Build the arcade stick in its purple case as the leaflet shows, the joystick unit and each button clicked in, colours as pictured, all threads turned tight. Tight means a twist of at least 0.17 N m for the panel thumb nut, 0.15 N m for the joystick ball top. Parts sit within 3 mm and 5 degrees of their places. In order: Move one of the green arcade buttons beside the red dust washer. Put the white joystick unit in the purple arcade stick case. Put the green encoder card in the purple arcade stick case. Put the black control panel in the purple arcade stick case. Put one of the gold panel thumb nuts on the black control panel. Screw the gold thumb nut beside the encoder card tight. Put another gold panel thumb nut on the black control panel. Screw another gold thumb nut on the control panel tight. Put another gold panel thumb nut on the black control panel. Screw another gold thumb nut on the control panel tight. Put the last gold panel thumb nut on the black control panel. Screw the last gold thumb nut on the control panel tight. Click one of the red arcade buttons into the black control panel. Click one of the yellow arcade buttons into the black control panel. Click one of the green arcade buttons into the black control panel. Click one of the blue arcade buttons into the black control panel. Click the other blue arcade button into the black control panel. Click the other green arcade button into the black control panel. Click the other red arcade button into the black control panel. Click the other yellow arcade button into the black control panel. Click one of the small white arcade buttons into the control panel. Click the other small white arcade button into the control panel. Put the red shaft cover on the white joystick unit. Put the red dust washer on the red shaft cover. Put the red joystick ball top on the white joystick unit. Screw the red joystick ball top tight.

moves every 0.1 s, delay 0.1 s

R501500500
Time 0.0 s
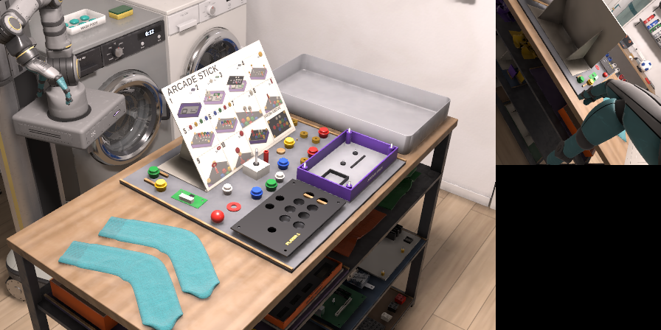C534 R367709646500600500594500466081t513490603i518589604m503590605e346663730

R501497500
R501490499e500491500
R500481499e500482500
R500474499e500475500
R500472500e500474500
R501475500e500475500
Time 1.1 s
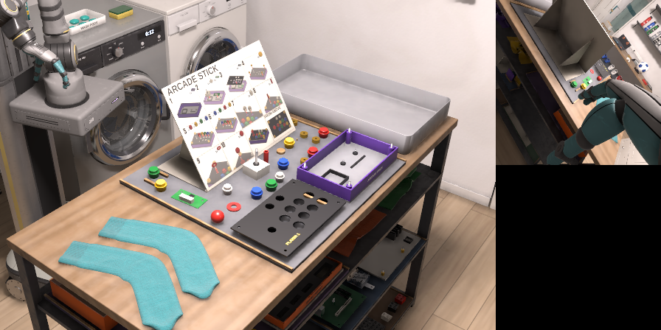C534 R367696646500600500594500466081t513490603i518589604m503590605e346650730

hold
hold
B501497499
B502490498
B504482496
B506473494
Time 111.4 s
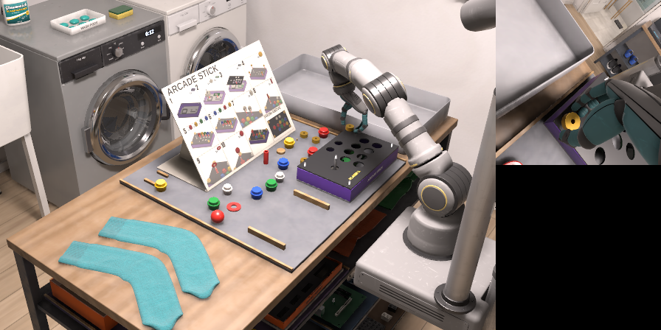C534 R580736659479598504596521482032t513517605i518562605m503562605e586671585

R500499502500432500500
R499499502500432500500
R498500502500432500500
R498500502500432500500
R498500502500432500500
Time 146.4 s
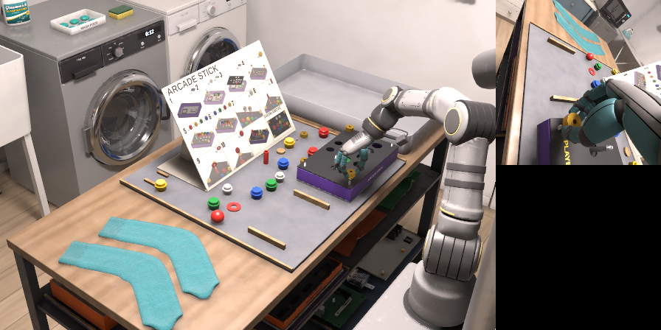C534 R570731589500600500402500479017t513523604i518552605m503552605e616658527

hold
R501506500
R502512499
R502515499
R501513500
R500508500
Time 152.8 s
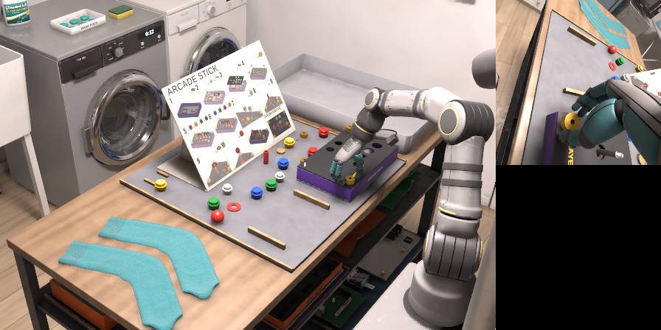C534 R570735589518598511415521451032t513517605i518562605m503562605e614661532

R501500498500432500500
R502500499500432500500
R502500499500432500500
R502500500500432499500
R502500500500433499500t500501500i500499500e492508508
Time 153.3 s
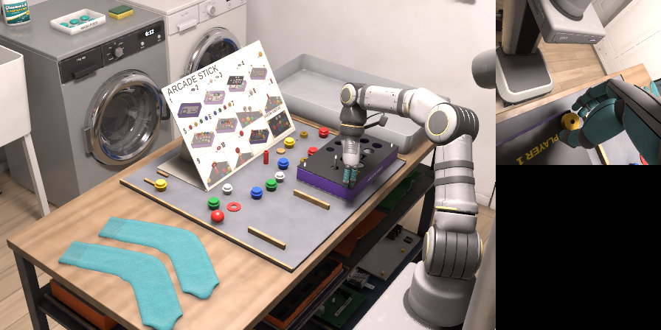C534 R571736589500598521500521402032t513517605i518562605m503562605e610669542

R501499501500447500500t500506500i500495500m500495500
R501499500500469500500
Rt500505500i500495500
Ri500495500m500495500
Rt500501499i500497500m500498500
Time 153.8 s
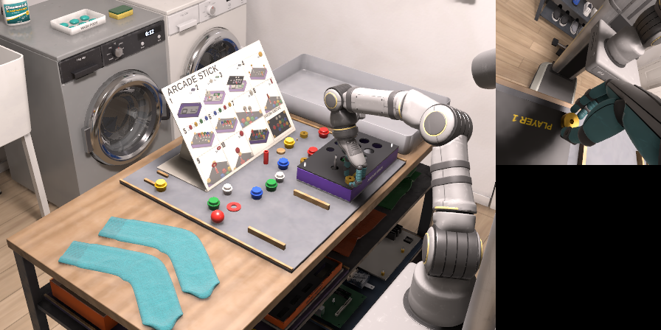C534 R571735589490598519545521413022t513521605i518555605m503556605e609669543

Rt500505499m500499500
Rt501509498i500497499
hold
R499500500500515500500m500500499
R499500499500537500500t500509498i500496499m500499499
R498501499500557500500t501510497
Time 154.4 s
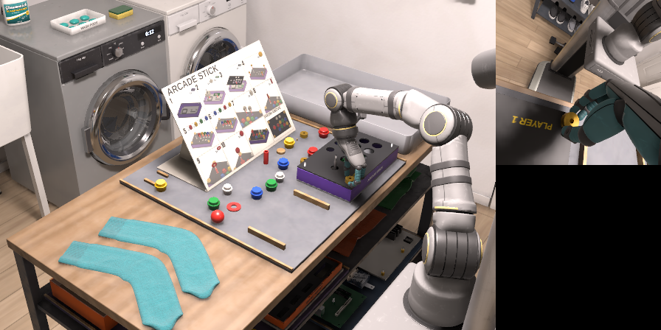C534 R571735589493598520530521407019t512523604i518555605m503555604e609669543

R498500499500566500500i500495498
R497500500499568500500t502511497i499494498m500498500
R497500500499569501500
R497501501500569501500t503509498i499495499
R497501502500569500500t502506499i500497499m500499500
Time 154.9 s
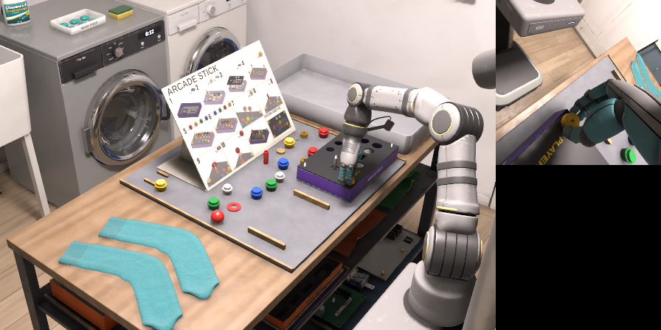C534 R571735589514598516436521426017t512524604i518554605m503554605e613664536

R498501502500568500500
R498501503500568500500t502506499
R499500503500568501500
R499500503500568501500
R500501503500568500500t503508499
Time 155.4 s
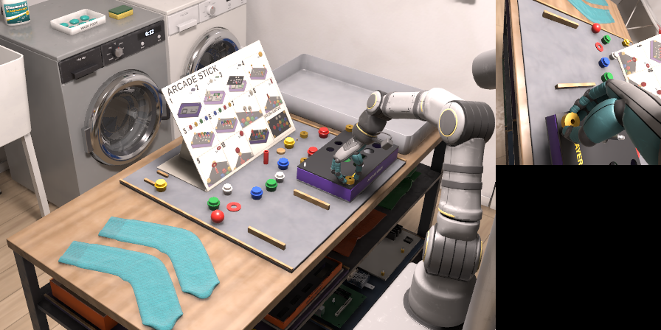C534 R570735590521598496404521518018t512524604i518554605m503554605e611655522

R501501503500568500500
R501501503500567500500
R502501502501564500500t502508498i499495499m500498499
R502501502500563500500t502509498i499493499
R502501501500562500500
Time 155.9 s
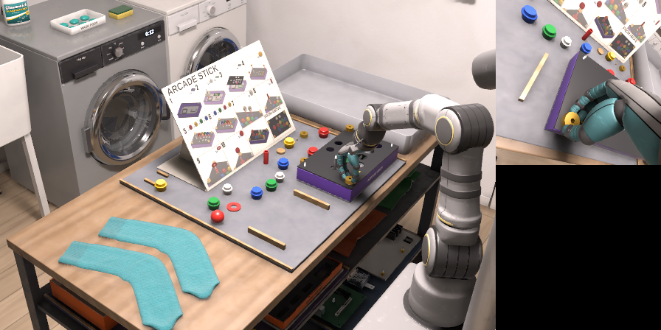C534 R570735590508598480464521591018t513525604i518555605m503555605e606652510

R502501501500563500500
R503501500500564499500
R503501500500567498500
R503501500500568498500
R503501499500569498500e488510528
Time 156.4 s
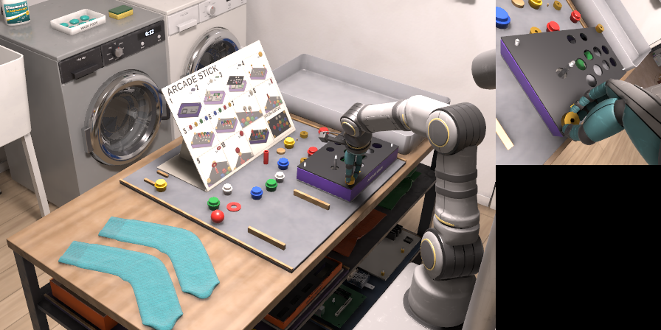C534 R571735590485598484564522574017t513525604i518555606m503555605e602653514

R503502498500569498500
R502502498500569499500
R501502497499568499500t500505498i500496498
R501502497499568499500
R500501497498568499500
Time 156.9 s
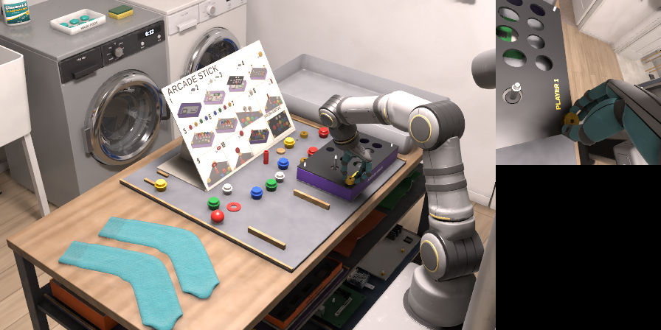C534 R571735590478597503597522492018t513524604i518554605m503554604e596659526

R500501497499562499500t500504500i499498500m500499500
R499501498499541499500t501501500i500500501m500500501e498511516
Rt501500500i500501500m500501500
Rt501499500i500502500m500502500
Rt501499500i500502500m500503500
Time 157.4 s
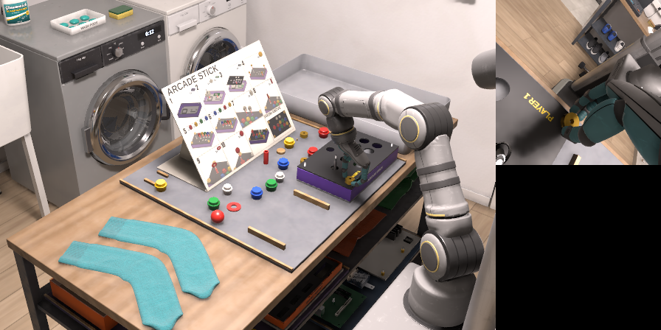C534 R571736590483598514577522440021t513522604i518555605m503555604e595663532

Rt500498500i500503500m500503500
Rt500495500i500505500m500505500
Rt499495500
hold
Rt500499500m500502501
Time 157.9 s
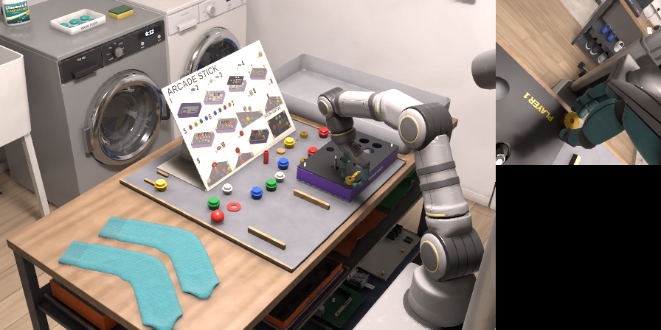C534 R571736589483598513577521440032t513517605i518561605m503561605e595663532

Ri500501500
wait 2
R501499501500476500500
R501499502500451500500
R501499502500432500500
R500499502500428500500
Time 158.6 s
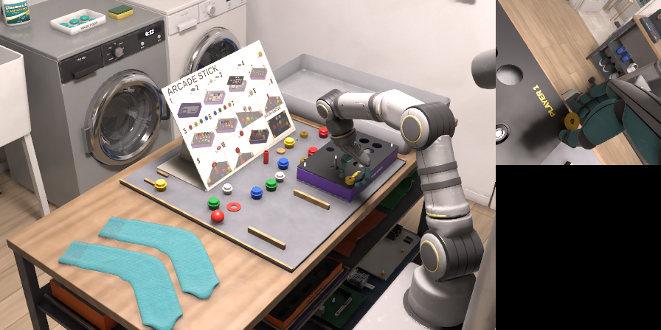C534 R571736590479598504596521481032t513517605i518562605m503562606e596660528

R500499503500428500500
R499499503500428500500
R498499502500428500500
R498500502500428500500
R498500501500427500500
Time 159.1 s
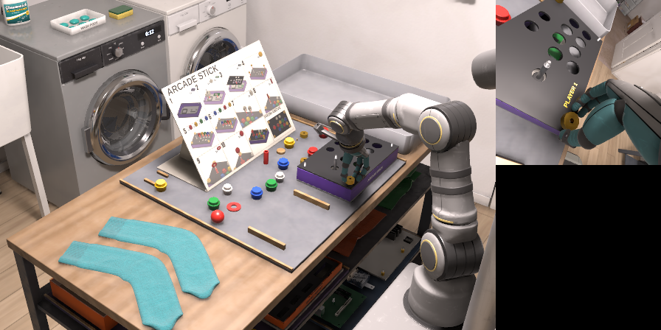C534 R571736590487598483560521577032t513517605i518562605m503562606e602653515

R498500501500428500500
R497499501501431500500
R497499501501434500500
R498500500500436500500
R499500500500436500500
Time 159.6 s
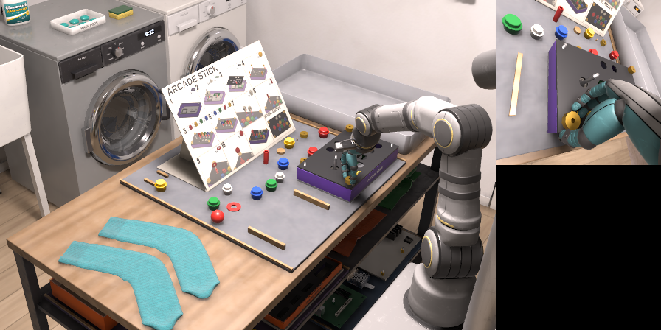C534 R570736590508598480464521591032t513517605i518562605m503562606e606652510

R498500499500435500500e513505521
R498500499500432501500
R498499498500429501500
R499499498500427501500
R499500498500427500500
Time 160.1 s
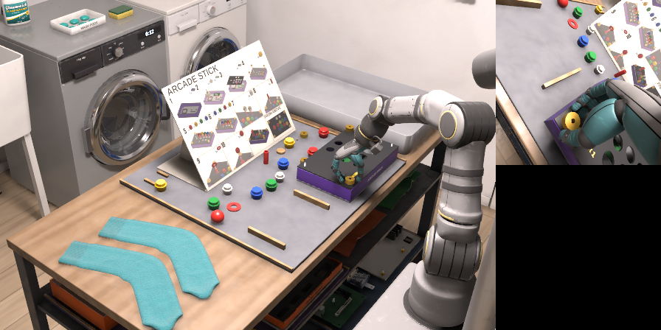C534 R570735589521598497403521515032t513517605i518562605m503562606e612655522

R501501498500427500500
R501501498500428500500
R502500498500428500500
R502500498500428500500
R503500499500428500500
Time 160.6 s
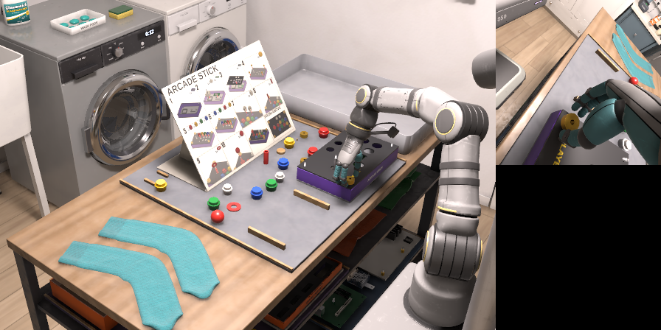C534 R571735589512598518444521420032t513517605i518562605m503562606e613665537

R502500500500428499500
R502500500500428499500
R501500500500439499500t500505500i500495500m500494500
R501499500499462500500
Rt500505500i500495500m500494500
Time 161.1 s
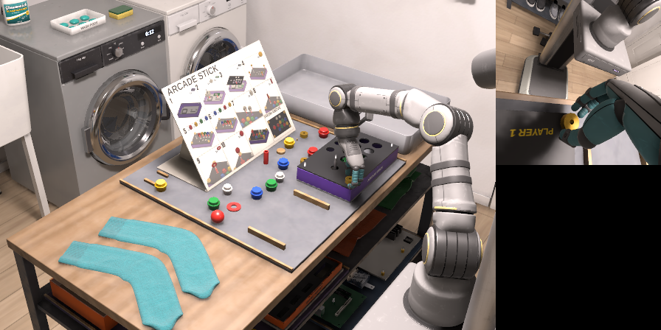C534 R571735589492598519536521409024t513520605i518558605m503557606e609669542

R500500500500497500500t500505500i500495500m500495500
Rt500502500i500499500m500499500
Rt500506498i500497499m500499499
R500500500t500506498
Rt500508498i499496499m500497499
R500500500500511500500
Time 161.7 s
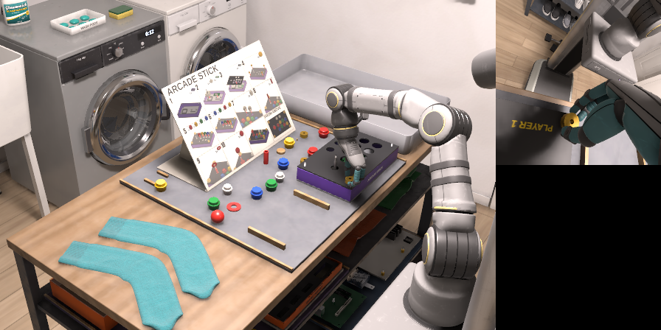C534 R571736589492598519537521409019t513522604i518554605m503553605e608669542

R499500499500532500500e507501501
R498500499500553500500
R497500500500565500500
R497500500500568500500t502507499
R497500501500568500500
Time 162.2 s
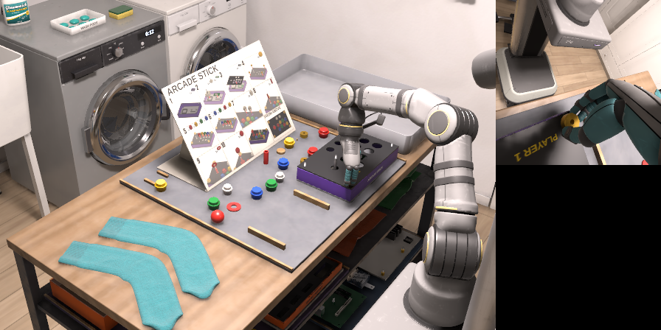C534 R571735589507598520468521408018t512523604i517554605m503553605e612667540

R497500501500568501500
R498500502500568501500
R499500502500568501500
R499500503499568500500i500497499
R499500503500568500500
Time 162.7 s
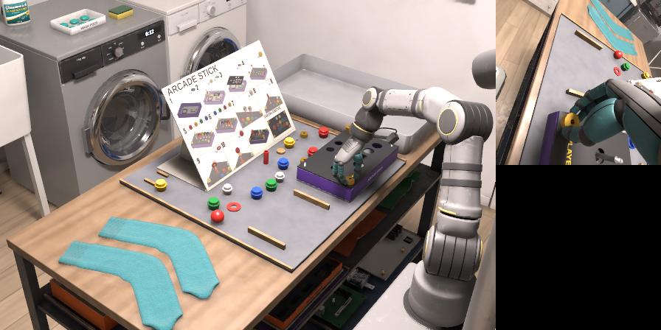C534 R570735589521598504404521482018t513523604i517554605m503553605e613658527

R500501504500568500500
R501501503500568500500
R502501503500568500500
R502500503500567500500t501507498i500495499m501496499
R502500502501565500500
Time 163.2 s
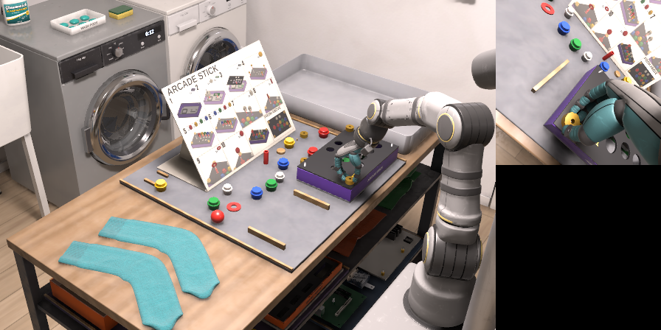C534 R570735590514598484436522574017t513524604i518555605m503554605e607652513

R503501502501563500500t500509498i500493498m500495498
R503501501500563500500
R503501500500565500500
R503501500500567499500t500504499i499496499m500497499
R503501499500568499500
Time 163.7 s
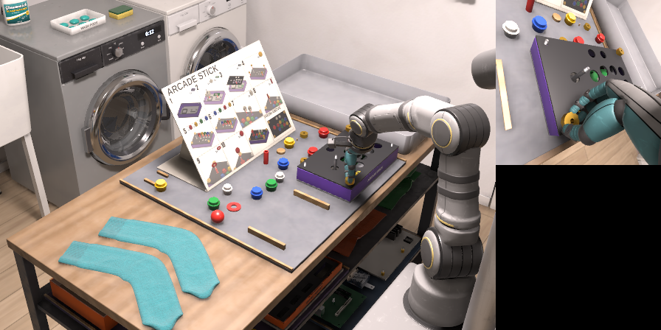C534 R570735590493598479525522594016t513525604i518554605m503553605e604652511

R503501499500568499500
R503501498500568499500e488511528
R502501498500569498500
R502501497499569499500
R501501497499569499500
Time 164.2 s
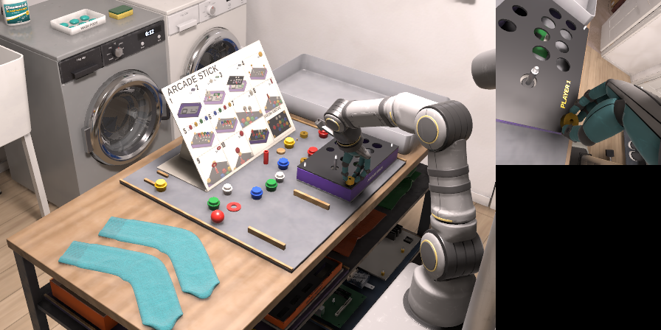C534 R571735590478598497596522515017t513524604i518554605m503553605e598657522

R500501497499568499500
R499501497499568499500
R498501497499563499500t500504499i500498499m500499499
R499501498499543500500t500501500i500499500m500499500
R499501499499521500500t501499500i500501500m500501500
